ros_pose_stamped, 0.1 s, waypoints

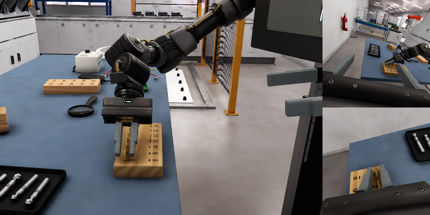R 622 69 53, 28 70 -65, 93 -37 0, 20. L 450 313 239, 86 -49 -17, -49 -87 5, 110. Camera 770 628 361, -36 -87 -34, -93 37 2
right_pose: {position: {x: 0.6215, y: 0.0688, z: 0.0535}, orientation: {x: -0.752, y: -0.512, z: -0.345, w: 0.233}}
right_gripper: {position: 0.0200}
left_pose: {position: {x: 0.4504, y: 0.3127, z: 0.2391}, orientation: {x: 0.743, y: -0.180, z: 0.618, w: 0.180}}
left_gripper: {position: 0.1100}

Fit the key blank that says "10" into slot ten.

right_pose: {position: {x: 0.6214, y: 0.0689, z: 0.0507}, orientation: {x: -0.751, y: -0.514, z: -0.340, w: 0.236}}
left_pose: {position: {x: 0.4502, y: 0.3125, z: 0.2393}, orientation: {x: 0.743, y: -0.180, z: 0.619, w: 0.180}}
